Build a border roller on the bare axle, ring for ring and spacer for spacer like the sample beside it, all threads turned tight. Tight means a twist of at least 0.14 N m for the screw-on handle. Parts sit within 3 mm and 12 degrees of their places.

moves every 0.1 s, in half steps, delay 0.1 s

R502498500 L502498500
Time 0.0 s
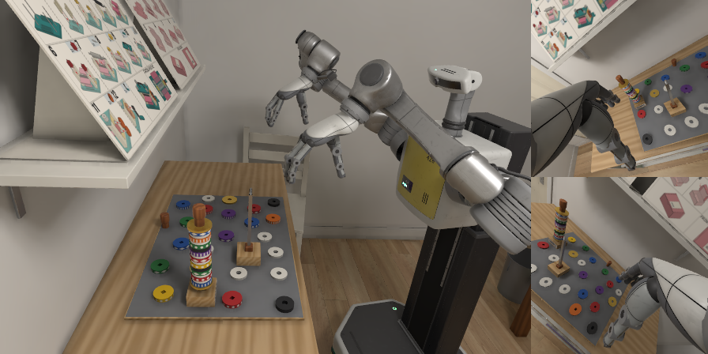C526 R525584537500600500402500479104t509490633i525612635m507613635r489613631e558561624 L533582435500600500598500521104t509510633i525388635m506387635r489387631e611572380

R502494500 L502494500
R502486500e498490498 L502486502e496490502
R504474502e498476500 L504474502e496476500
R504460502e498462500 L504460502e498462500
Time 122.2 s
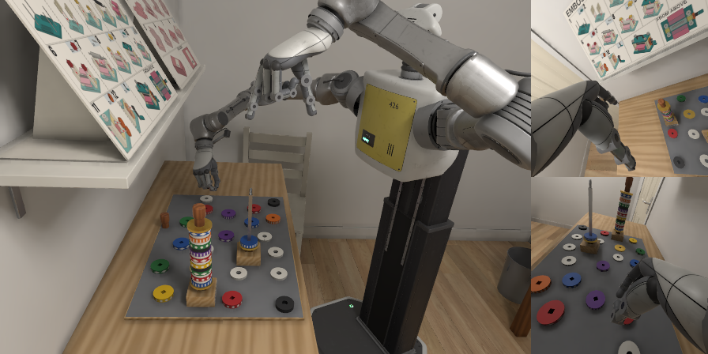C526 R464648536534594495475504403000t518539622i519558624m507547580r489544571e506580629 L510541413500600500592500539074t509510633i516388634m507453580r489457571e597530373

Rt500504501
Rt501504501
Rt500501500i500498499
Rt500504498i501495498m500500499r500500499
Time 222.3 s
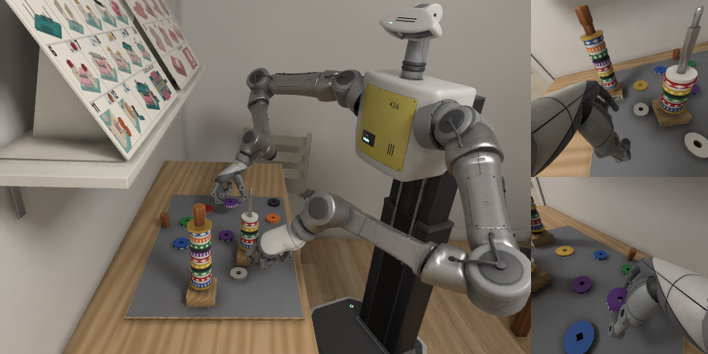C526 R479650519514594468405504469030t514518623i516581624m507548569r489545561e501569625 L510647437495594534596496527039t513487628i516411629m507453580r489457571e611603375

R518412430500462500500t500510499r500501499
R517414427500462500500t500510499m500501499
R516416424500462500500t500511498
R516422422500462500500t500511498
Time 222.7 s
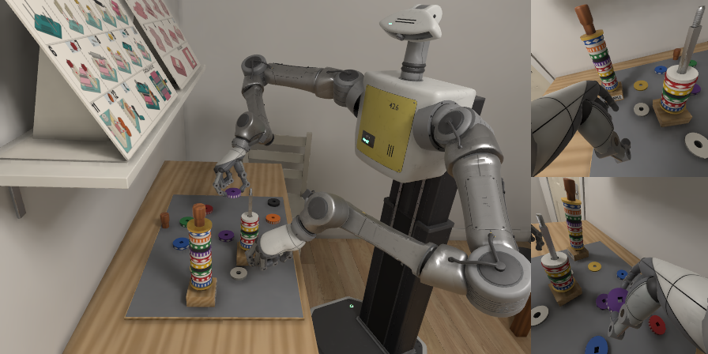C526 R483633504522594474417504444030t514518624i517581624m507549568r489546560e495555616 L510647437495594534596496527039t513487628i516411629m507453580r489457571e611603375

R515426420500462500500t500511498
R514428417500462500500t500511499e474422416
R514430417500462500500t500511499e480414412
R514434419500464500500t500511499e487414410 L502498501
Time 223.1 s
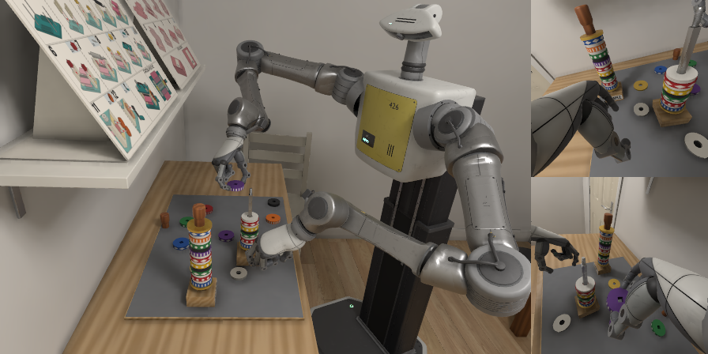C526 R486618487529594481436504423030t514518624i517581624m507549568r489546560e490539600 L510647437495594534596496527039t513487628i516411629m507453580r489457571e611603375

R513442425500466500500t500511498e495416405
R510452439500470500500t500511498
R507464455500476500500t500511498
R506478474499484502500t500511498
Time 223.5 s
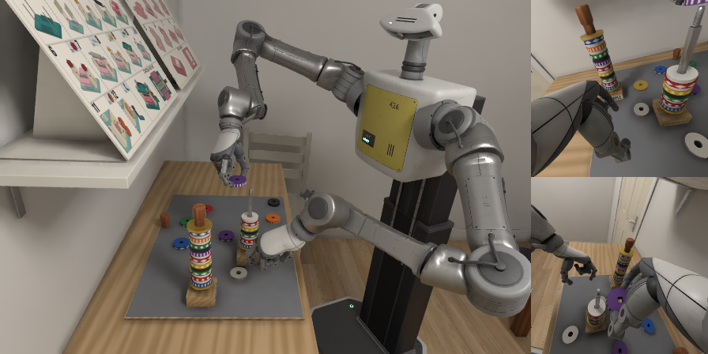C526 R488608474533594488454505411030t514518624i517581624m507549568r489546560e490523583 L510647437495594534596496527039t513487628i516411629m507453580r489457571e611603375

R504488491499490502500t500511498
R502498501t500511498
Rt500511498
R503500503t500511498
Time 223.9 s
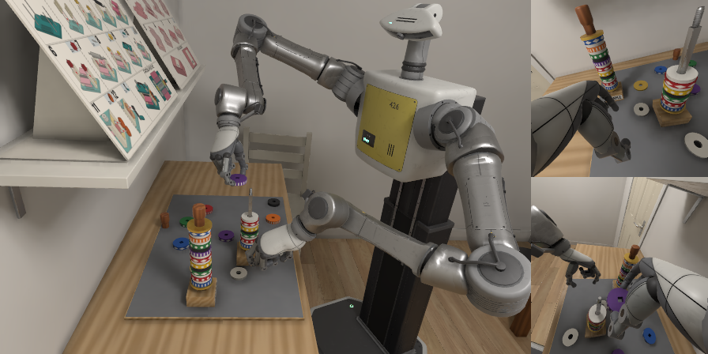C526 R488607472532594489458504409030t514518624i517581624m507549568r489546560e491521581 L510647437495594534596496527039t513487628i516411629m507453580r489457571e611603375

Rt500511498
Rt500511499
Rt500511499
R503500503t500511498 L501498503
R502500505t500511498 L500498504
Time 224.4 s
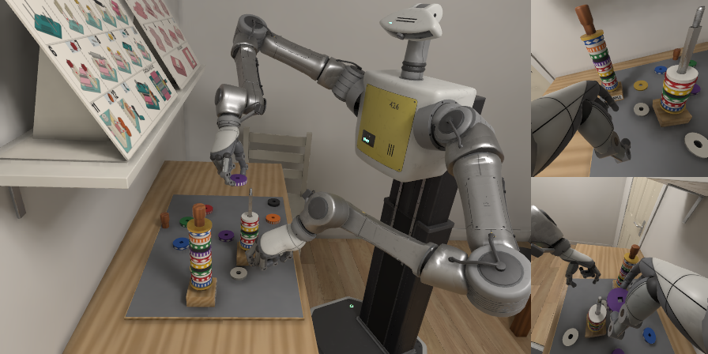C526 R488607472532594489458504409030t514518624i517581624m507549568r489546560e491521581 L510647437495594534596496527039t513487628i516411629m507453580r489457571e611603375

R502500505t500511498
Rt500511498
Rt500511498
Rt500511498
R511500500500498500500t500511498
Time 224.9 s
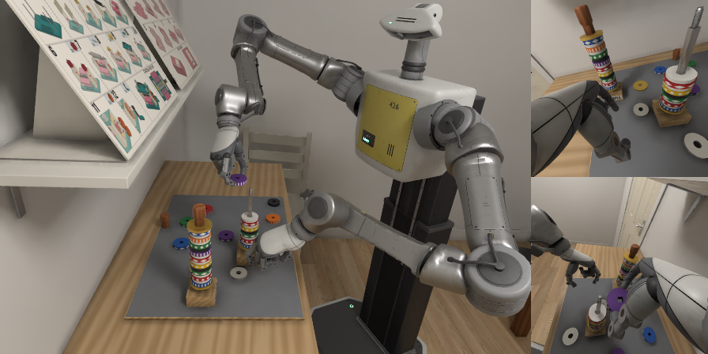C526 R488607472532594489458504409030t514518624i517581624m507549568r489546560e491521581 L510647437495594534596496527039t513487628i516411629m507453580r489457571e611603376

R525500493t500511498
R538500487498498499500t500511498
R542500487498498499500t500511499
R539502488t500511499
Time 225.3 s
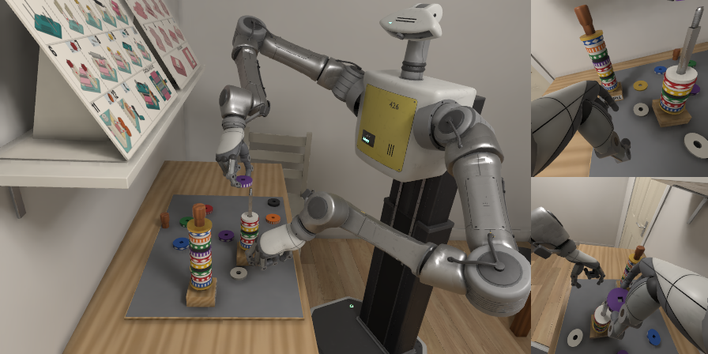C526 R494607470533594490460504409030t514518624i517581624m507549568r489546560e490523580 L510647437495594534596496527039t513487628i516411629m507453580r489457571e611603375

R527502492498498499500t500511498
R517506496t500511498
R509512499t500511498e497504486
R504518502t500511498e496508490
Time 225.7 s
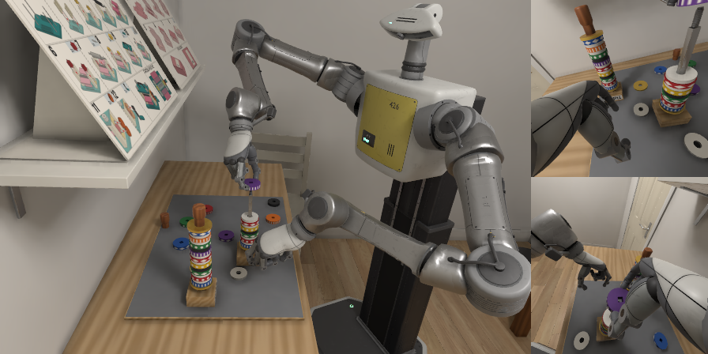C526 R498609469533594489460504408030t514518624i517581624m507549568r489546560e489525579 L510647437495594534596496527039t513487628i516411629m507453580r489457571e611603375

R501518503t500511498e494516493
R503520503t500511498e493522497
R503520503t500511498e493522497
R501520503500500500500t500511498e493522497
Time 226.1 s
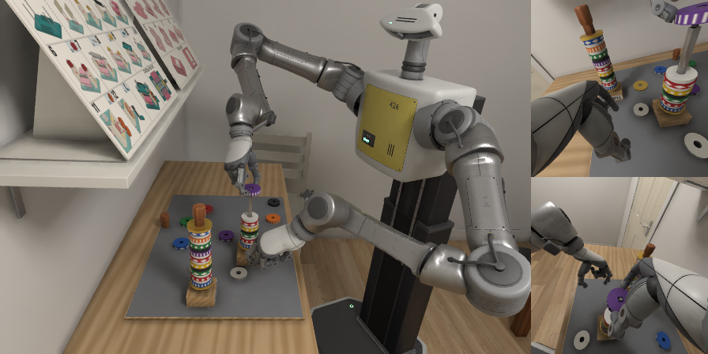C526 R498613469533594489461504408030t514518624i517581624m507549568r489546560e488529579 L510647437495594534596496527039t513487628i516411629m507453580r489457571e611603376

R501522503t500511498
R504530502t500511498
R504542502t500511498
R501552503t500511498
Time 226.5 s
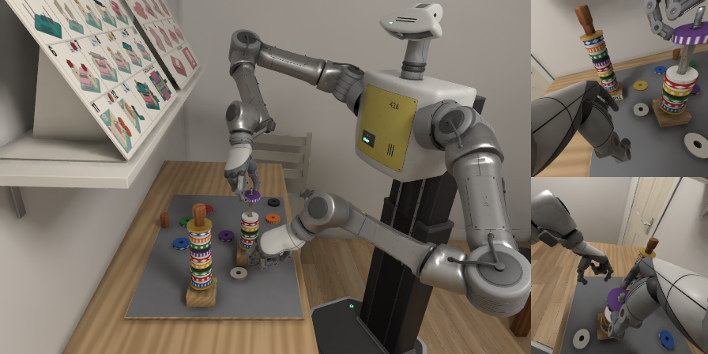C526 R498620468533594490461504408030t514518624i516581624m507549568r489546560e486536579 L510647437495594534596496527039t513487628i516411629m507453580r489457571e611603376

R501558503t500511498
R503552503t500511498
R504536502t500511498
R504520502t500510498
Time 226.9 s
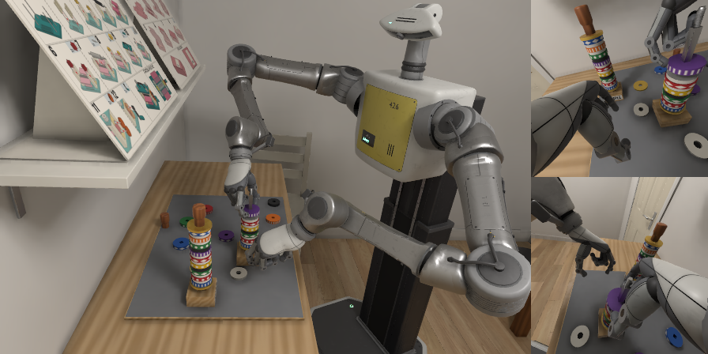C526 R498630469534594490461504408030t514518623i516581624m507549568r489546560e484547579 L510647437495594534596496527039t513487628i516411629m507453580r489457571e611603375

Rt500510498
R501502503t500511498
Rt500511499
Rt500511499
Rt500511498
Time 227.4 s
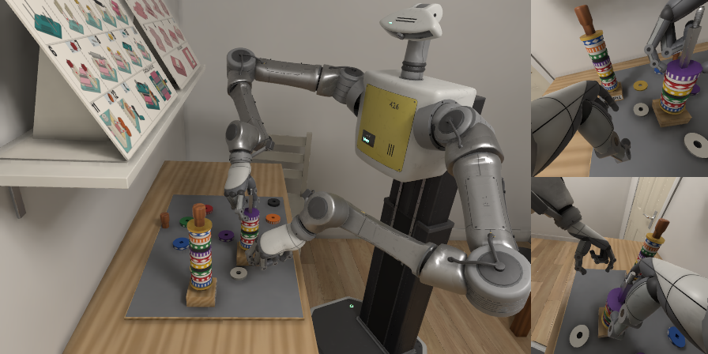C526 R498632468533594489461504408030t514518624i517581624m507549568r489546560e484548579 L510647437495594534596496527039t513487628i516411629m507453580r489457571e611603375

Rt500506499i501494499
Rt500501500i500499500
Rt500499501i500501500
hold
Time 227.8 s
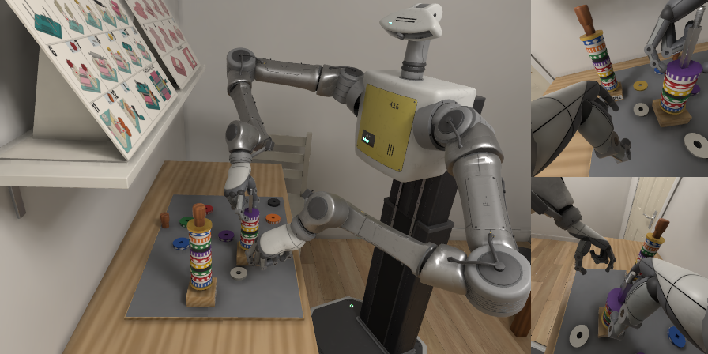C526 R498632468533594489460504408032t514517624i516582624m507549568r489546560e484548579 L510647437495594534596496527039t513487628i516411629m507453580r489457571e611603375

Rt500499502i500501500
Rt500499502
R504496502t499495504i500504503
Rt499495504i500507507m500499505r500498505
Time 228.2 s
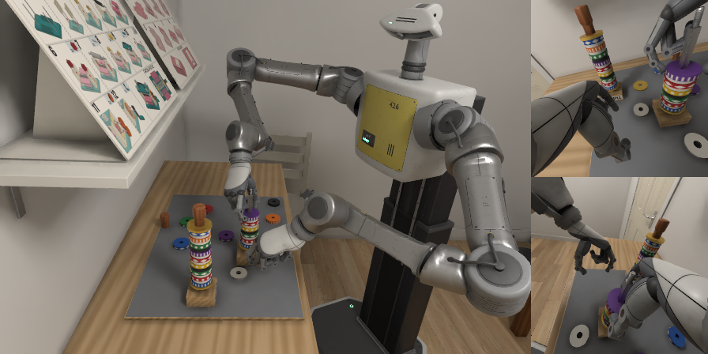C526 R498632468534594489460504408035t513515627i516584625m507549568r489546560e484548579 L510647437495594534596496527039t513487628i516411629m507453580r489457571e611603376

Rt499497502i500505505m500498508r500497507
R501500503m500499509r500497507
Rt500501499m500500507r500499506
Ri500499500m500500505r500500504
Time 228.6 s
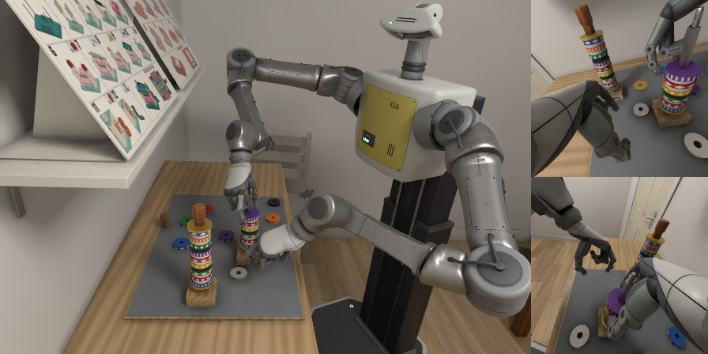C526 R498632469533594489460504408040t513512629i516589630m507547577r489543568e484548579 L510647437495594534596496527039t513487628i516411629m507453580r489457571e611603376

R501496503
R502494501
R496490505r500500501
R485486511
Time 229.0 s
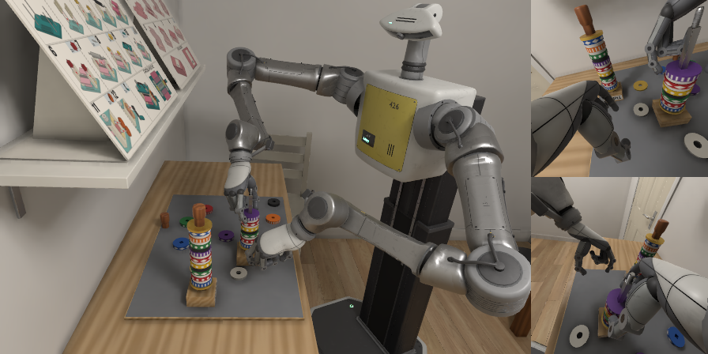C526 R497631469534594489460504408039t513513628i516589630m507547580r489543571e484547579 L510647437495594534596496527039t513487628i516411629m507453580r489457571e611603376

R470484527
R460486544e511448515
R462494567e514454536
R475508589e516474556
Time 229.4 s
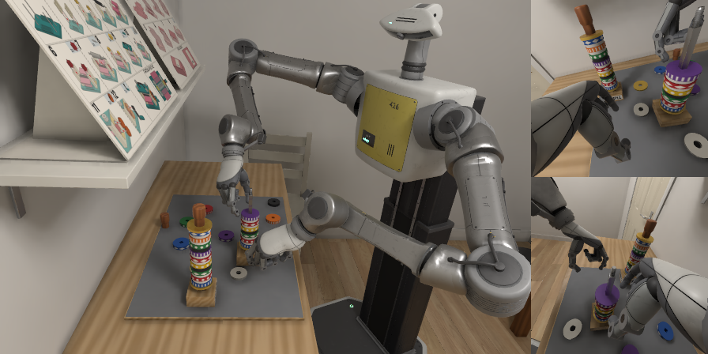C526 R490629477533594489460503408039t513513628i516588630m507547580r489543571e486539584 L510647437495594534596496527039t513487628i516411629m507453580r489457571e611603376

R493524603
R508534607502502501500
R522540604
R532542602
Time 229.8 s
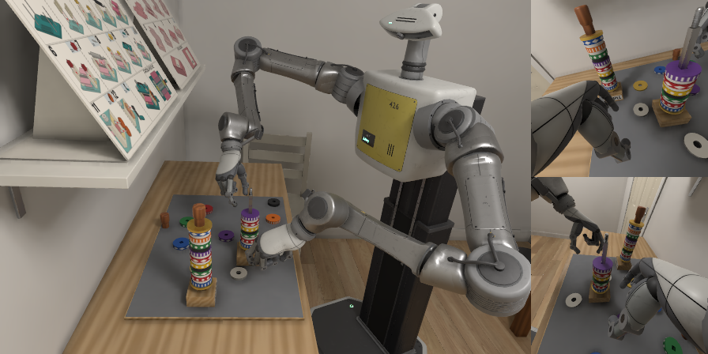C526 R490635498533594489459504409039t513513628i516588630m507547580r489543571e491543603 L510647438495594534596496527039t513487628i516411629m507453580r489457571e611603375

R538542598
R541542595
R546542594501500498500
R548542593
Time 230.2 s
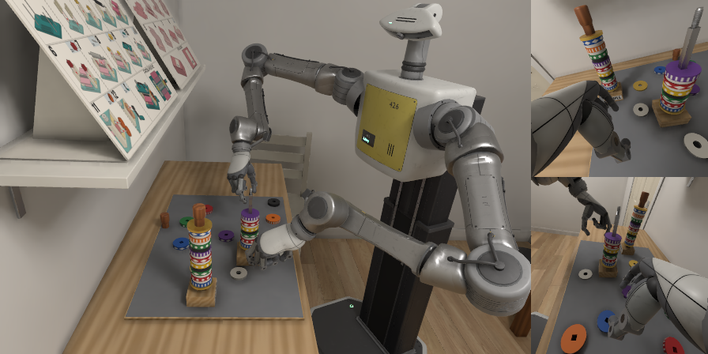C526 R498644518533594489459504409039t513513628i516588630m507547580r489543571e499550622 L510647438495594534596496527039t513487628i516411629m507453580r489457571e611603376

R552542590
R554542589
R557542588
R556542585
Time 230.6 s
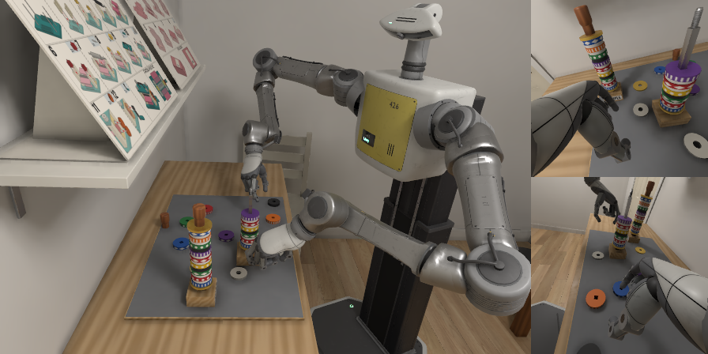C526 R508653537533594489459504409039t513513628i516588630m507547580r489543571e512554637 L510647438495594534596496527039t513487628i516411629m507453580r489457571e611603376

R553540576
R545536559
R534532544
R522526526500502500500
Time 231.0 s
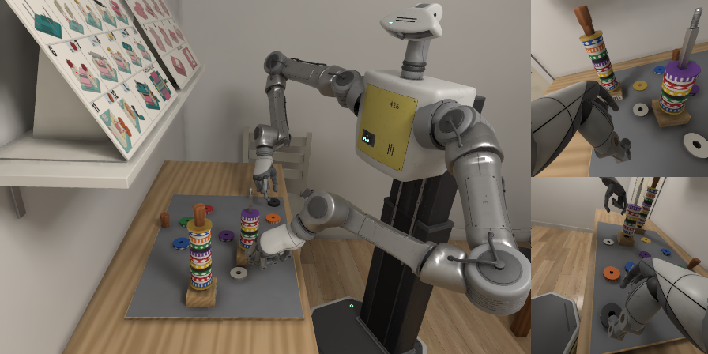C526 R517660551533594489459504409039t513513628i516588630m507547580r489543571e522558646 L510647438495594534596496527039t513487628i516411629m507453580r489457571e611603376

R513516512
hold
hold
hold
hold
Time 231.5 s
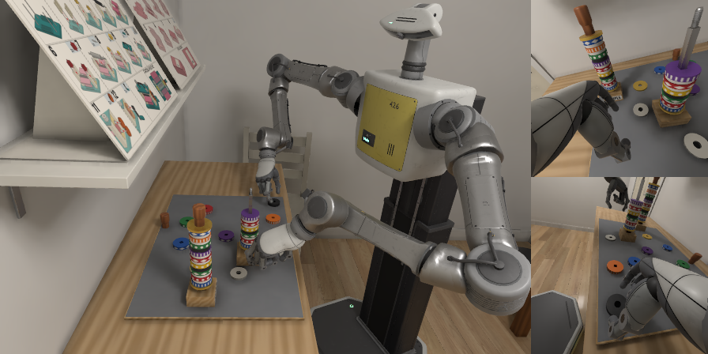C526 R518663552533594489459504409039t513513628i516588630m507547580r489543571e523560648 L510647438495594534596496527039t513487628i516411629m507453580r489457571e611603376

hold
R502498496
hold
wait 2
R503516499t501503497i500497497
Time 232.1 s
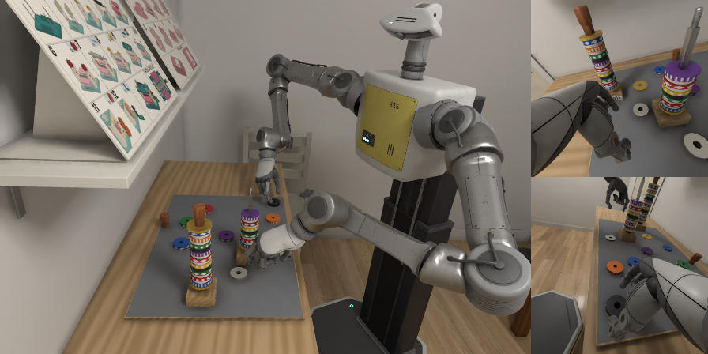C526 R518662552533594489459504409039t513513628i516588630m507547580r489543571e523560647 L510647438495594534596496527039t513487628i516411629m507453580r489457571e611603376

R502534496502500501500t501505495i500495495
R501534498i500496495
R501524498t501503497i500496497
R502514501i500496498
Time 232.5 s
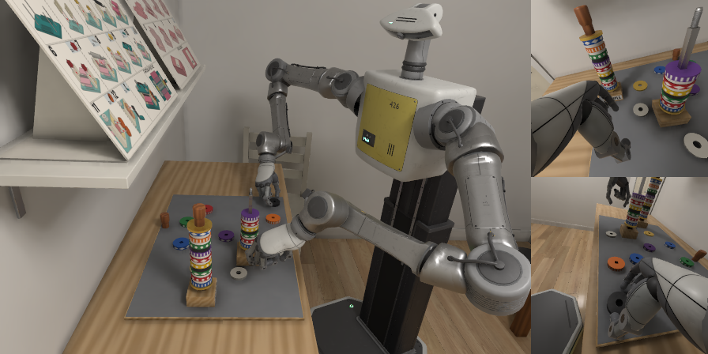C526 R518668552533594490459505409032t514517624i516583625m507547580r489543571e522566647 L510647438495594534596496527039t513487628i516411629m507453580r489457571e611603376

R504506500t500500501i501496499
R504502502t499497504i500496500
Rt499497503i500495500
R502502501t500499501i500499500
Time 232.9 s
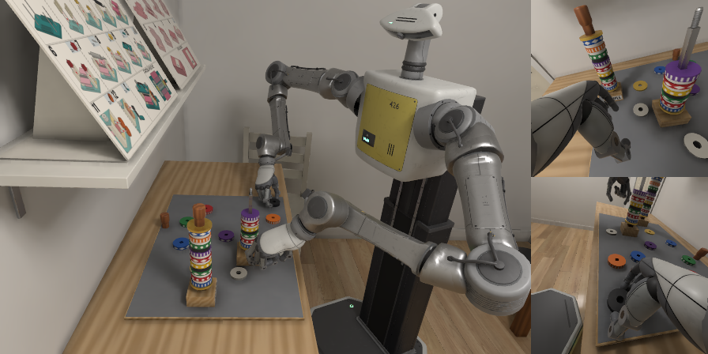C526 R518669551533594490459504409029t514518624i517579624m507547580r489543571e522566647 L510647438495594534596496527039t513487628i516411629m507453580r489457571e611603376

Rt500504499i500497499m500500499r500500499
R504502502t500509498i501494498m500500497r500500497
R502496501t501511498i502491497m500500496
R498482495t500510499r500500497
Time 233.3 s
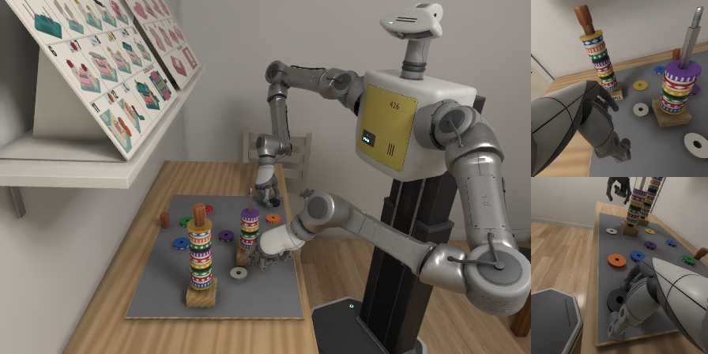C526 R518669552533594490459505409028t514519624i517578623m507547578r489543569e522566647 L510647438495594534596496527039t513487628i516411629m507453580r489457571e611603376

R492468488t500510497i501491497m500500497r500500497
R477454471t501510497i501491498m500500497r500500497
R462448456t501510498m500500497r500501497
R450446437500502500500t500510498m500500497r500501497e444462451
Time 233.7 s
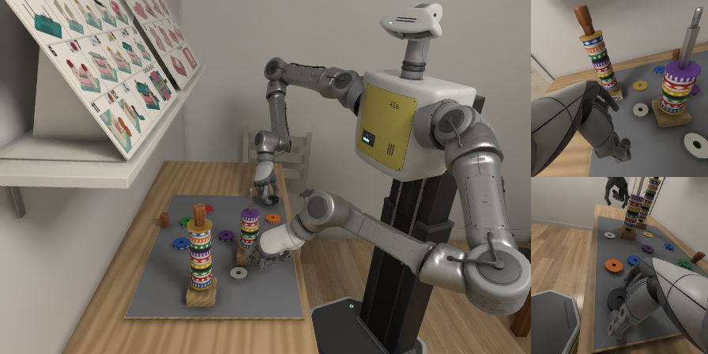C526 R515663548533594490458504409027t515520623i517578623m507547574r489543566e518560643 L510647438495594534596496527039t513487628i516411629m507453580r489457571e611603376

R447444424500504500500t500509498m500500497r500501497
R447442418500506500500t500509498m500500497r500501497
R452440416500506500500t500509498m500500497
R459438414499506502500t500509499i501490497m500501498r500501498
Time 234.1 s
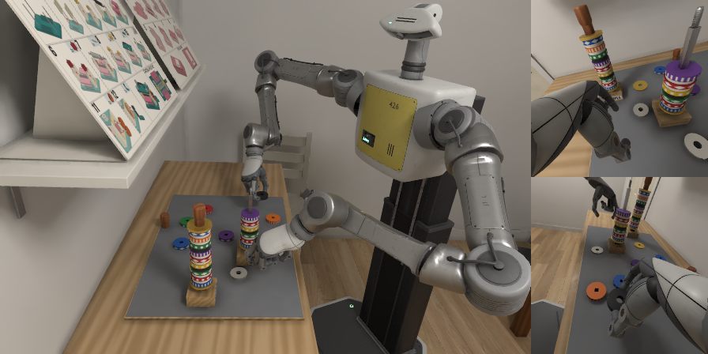C526 R503651532533594489456505411027t515520623i517578623m507547570r489545562e506554632 L510647438495594534596496527039t513487628i516411629m507453580r489457571e611603376

R463436411499506502500t500509499m500501498r500501499
R469436412500506500500t500509499m500501499r500502499
R474432410500506500500t500509498m500501499
R478430411499506502500t500509498
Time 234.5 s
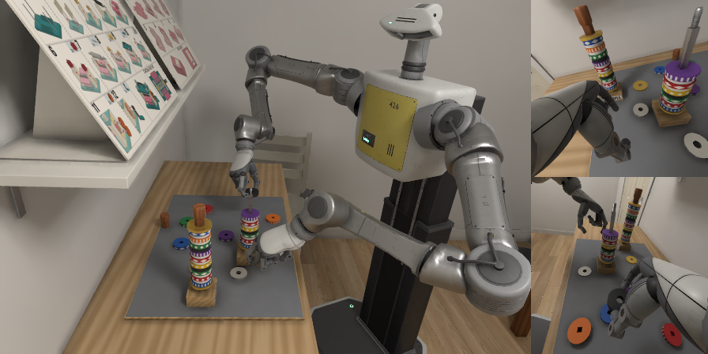C526 R495638514533594487452505412027t515520623i517578623m507548568r489547560e497548618 L510647438495594534596496527039t513487628i516411629m507453580r489457571e611603376

R482430411499508502500t500509498
R486428412499508502500t500509499e470462425
R488428413499506502500t500509499
R490428414499506502500t500509499
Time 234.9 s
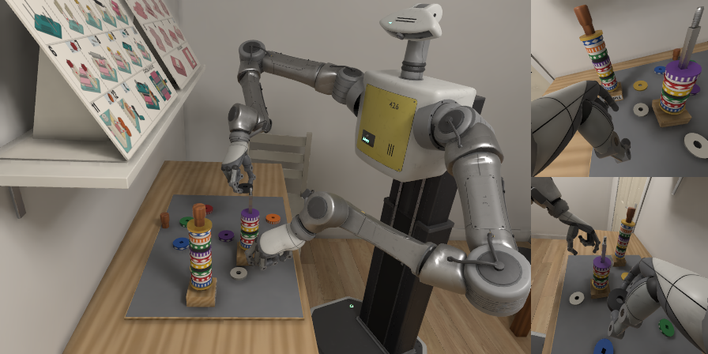C526 R491624495532594486448505415028t515520623i517578623m507549568r489547560e491540604 L510647438495594534596496527039t513487628i516411629m507453580r489457571e611603376

R493432417500506500500t500510499
R495440427500506500500t500510498
R496452442t500510498
R498468462499504502500t500510498
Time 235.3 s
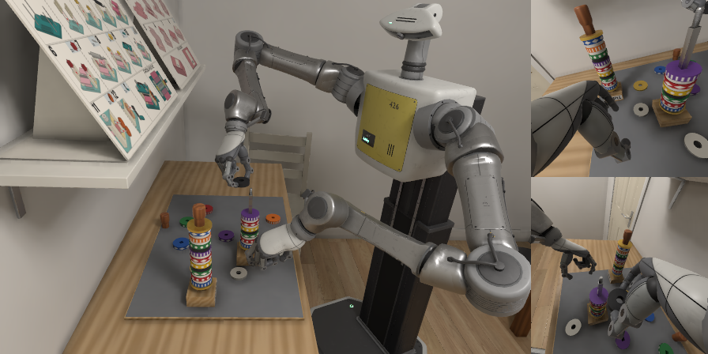C526 R490611478531594485445505417028t515520623i517578623m507549568r489547560e489533590 L510647437495594534596496527039t513487628i516411629m507453580r489457571e611603376

R498478478t500509499
R499488491t500509499
Rt500509499
Rt500510498
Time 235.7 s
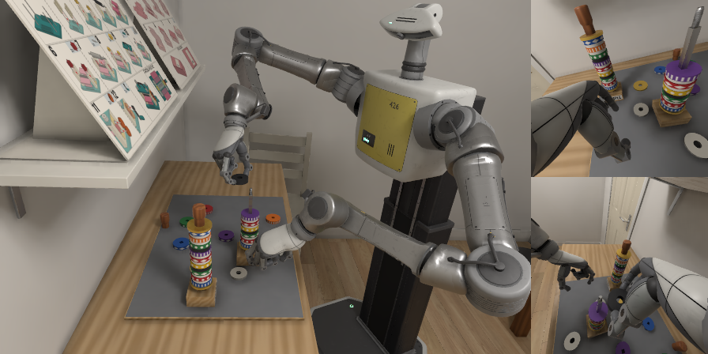C526 R489607473531594484443505418028t514519623i517578623m507549568r489547560e489531588 L510647437495594534596496527039t513487628i516411629m507453580r489457571e611603376

Rt500510498
Rt500510498
Rt500510499
R503500503t500509499
Rt500509498
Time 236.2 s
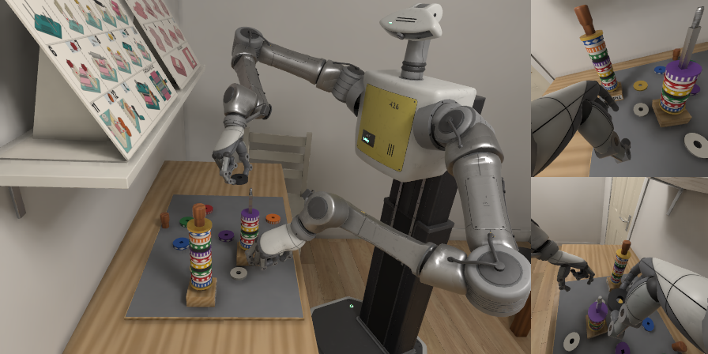C526 R489607473530594484443505418028t514519623i517578623m507549568r489547560e489531588 L510647437495594534596496527039t513487628i516411629m507453580r489457571e611603376

Rt500510498
Rt500510498
Rt500509499
Rt500509499
R510498497t500509499
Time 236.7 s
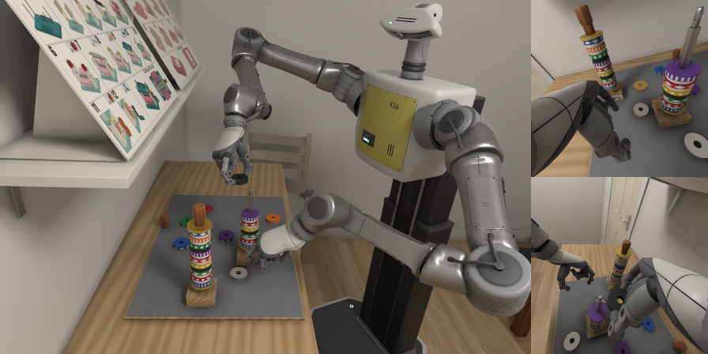C526 R489608474531594484443505418028t514519623i517578623m507549568r489547560e489531588 L510647437495594534596496527039t513487628i516411629m507453580r489457571e611603376

R522500489t500510498
R533500483499500502500t500510498
R537502478t500510498
R534500481497500501500t500509499
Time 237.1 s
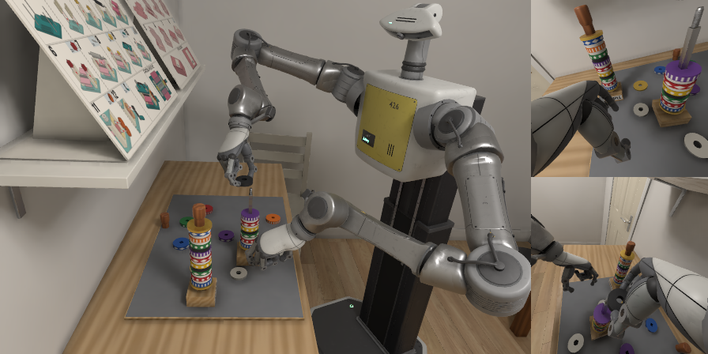C526 R494608470530594484443504418028t515520623i517578623m507549568r489547560e487534585 L510647437495594534596496527039t513487628i516411629m507453580r489457571e611603376

R522500488497500501500t500509499
R513506495t500509499
R506512500t500510498e497508492
R503516503t500510498
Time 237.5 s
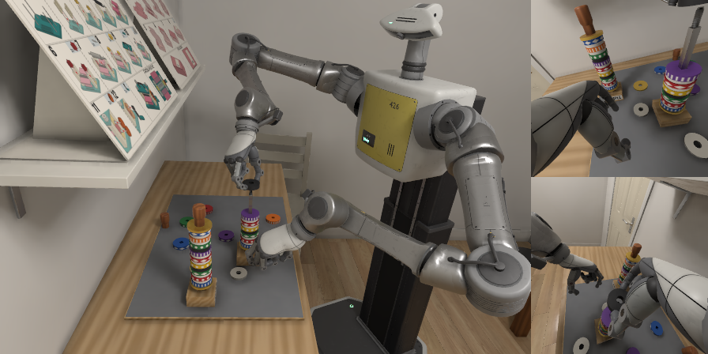C526 R497609468529594483443503418028t514519623i517578623m507549568r489547560e486536583 L510647437495594534596496527039t513487628i516411629m507453580r489457571e611603376

R501518503t500510498
R501520503t500509499
R501520503t500509499
R502520501t500509499
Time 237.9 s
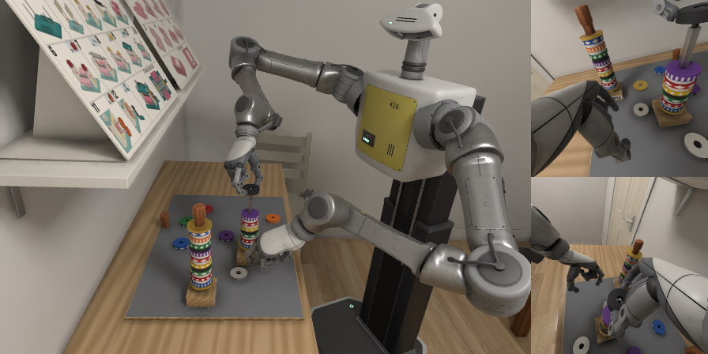C526 R497614468529594483443503418028t514519623i517578623m507549568r489547560e486540583 L510647437495594534596496527039t513487628i516411629m507453580r489457571e611603376

R502518501t500510498
R503524503t500510498
R503534503t500510498
R501544503t500509499
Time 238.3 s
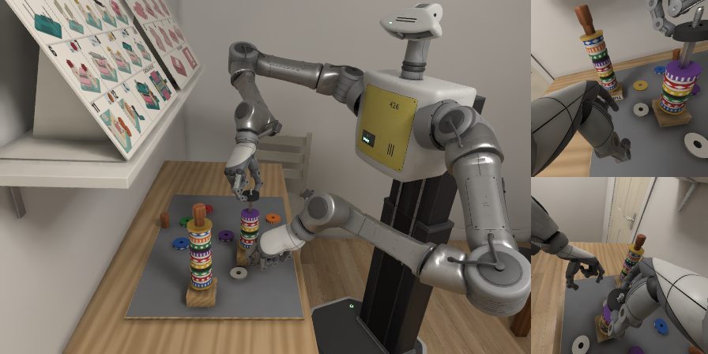C526 R497619468529594483443503418028t515519623i517578623m507549568r489547560e485545583 L510647437495594534596496527039t513487628i516411629m507453580r489457571e611603376

R502548501t500509499
R502544501t500509499
R502532501t500510499e497526492
R503518503t500510499
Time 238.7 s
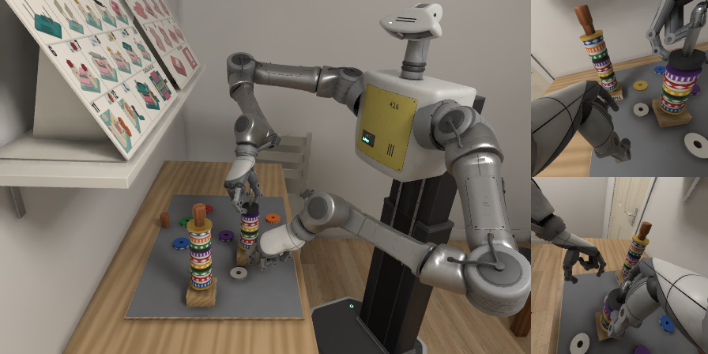C526 R497628468530594483443503418028t514519623i517578623m507549568r489547560e484553582 L510647437495594534596496527039t513487628i516411629m507453580r489457571e611603376

R503506503t500510498
Rt500510498
Rt500510498
Rt500509499
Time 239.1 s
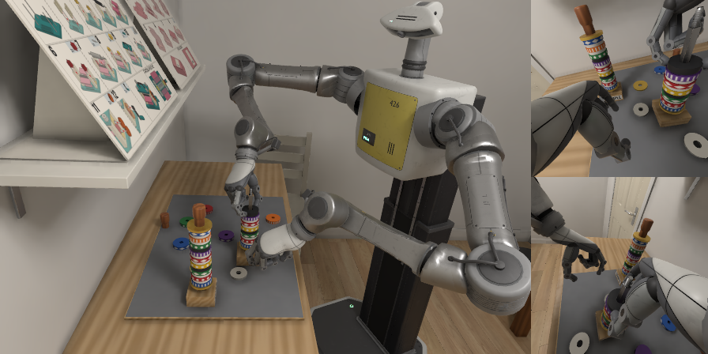C526 R497629468529594483443503418028t515519623i517578623m507549568r489547560e484554582 L510647437495594534596496527039t513487628i516411629m507453580r489457571e611603376

Rt500505500i501495499
Rt500501500i500499500
Rt500500501i500501500
Rt500499501
Rt500499502i500501500
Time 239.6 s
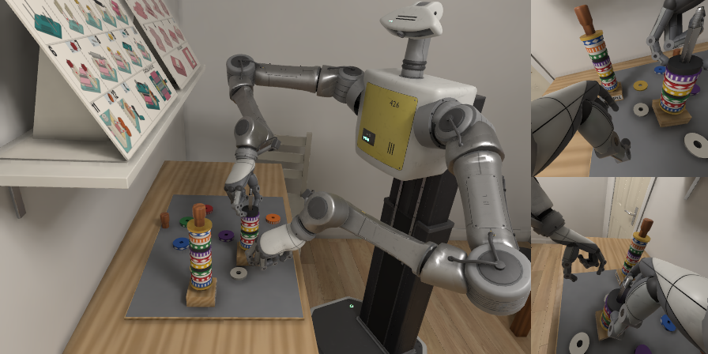C526 R497629468529594483443503418030t514518624i517579623m507549568r489547560e484554582 L510647437495594534596496527039t513487628i516411629m507453580r489457571e611603376

hold
Rt499495504i500505502m500500501
Rt498492506i499509507m500499506r500498505
Rt498494505i499509507r500499505
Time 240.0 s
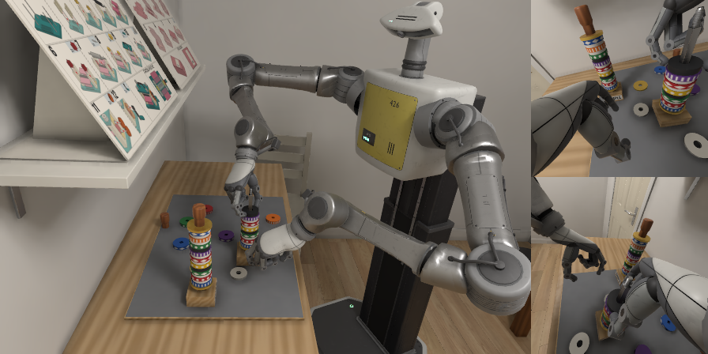C526 R497629468529594483443503418035t513515627i517582625m507549568r489547560e484554582 L510647437495594534596496527039t513487628i516411629m507453580r489457571e611603376

Rt499497502m500500506r500499506
Rt500500499m500500506r500499506
Rt500501498m500499506
R502496501r500498504
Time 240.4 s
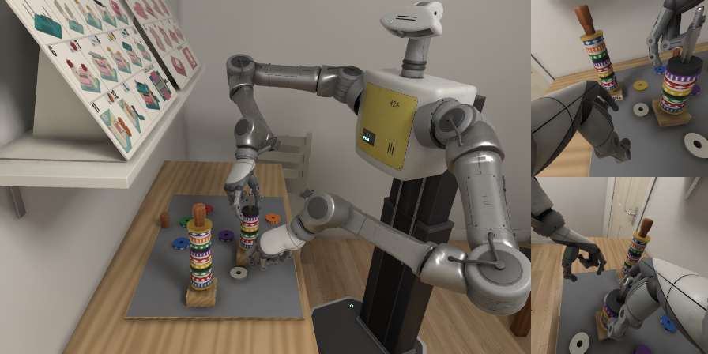C526 R497629468529594483443503418042t512511630i516590631m507548577r489545568e484554582 L510647437495594534596496527039t513487628i516411629m507453580r489457571e611603376

R502492501
R495490507500504500500
R484492517500508500500
R468498530500516500500
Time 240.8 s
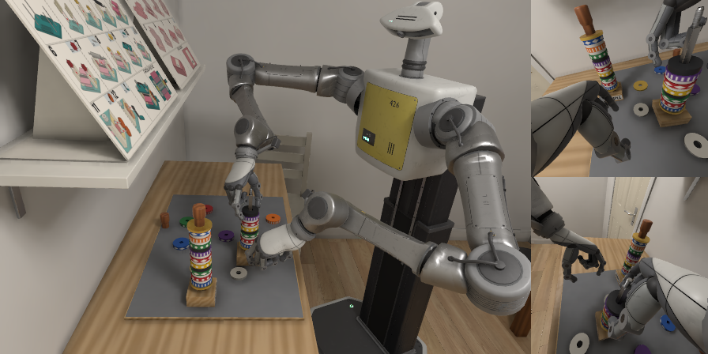C526 R496628469529594483442503419041t513511629i516590631m507547580r489543571e484553584 L510647437495594534596496527039t513487628i516411629m507453580r489457571e611603376

R453506546500524500500
R445514560500532500500
R440520568500536500500e513524559
R438524572500538500500e513524557
